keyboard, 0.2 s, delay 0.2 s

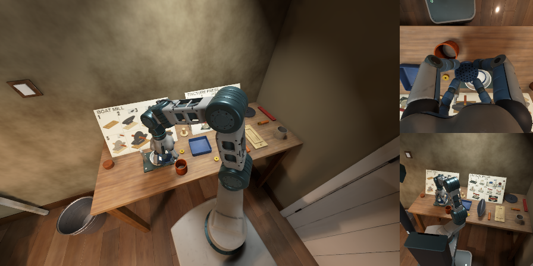R -172 579 392, 1 100 0, -90 1 43, 49, tips 0 -33 157, 33 0 157, 0 35 158, -35 0 157. Base. Camera 714, 0 72 70, 100 0 0

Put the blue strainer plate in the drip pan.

> a22 f11 w23 q2 x15
